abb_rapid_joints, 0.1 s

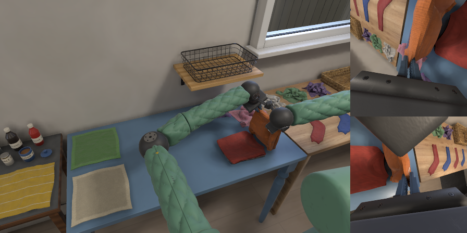R joints 133 60 -130 139 -115 98 -114, 599 -369 976, 43 -53 -73, -2 -81 58, 8. L joints 87 4 -80 89 80 -64 -92, 738 -368 977, 16 -58 -80, 1 81 -58, 7. Torso joints 533. Base. Camera 24 387 1714, 72 -29 -64, -38 -93 -1
T_ROB_R: MoveAbsJ [132.5,59.8,-130.2,139.4,-114.7,98.4,-113.8], vmax, fine, tool0;
T_ROB_R: g_MoveTo 7.6;
T_ROB_L: MoveAbsJ [87.5,3.9,-79.7,89.2,79.9,-63.5,-91.9], vmax, fine, tool0;
T_ROB_L: g_MoveTo 7.0;
Set_torso [532.6];
Set_base [0.0,0.0,0.0];

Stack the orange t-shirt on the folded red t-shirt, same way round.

T_ROB_R: MoveAbsJ [131.1,56.5,-130.2,139.6,-114.2,98.2,-110.3], vmax, fine, tool0;
T_ROB_R: g_MoveTo 7.2;
T_ROB_L: MoveAbsJ [86.4,6.2,-79.7,91.5,79.4,-62.9,-91.9], vmax, fine, tool0;
T_ROB_L: g_MoveTo 4.8;
Set_torso [531.4];
Set_base [0.0,0.1,0.0];
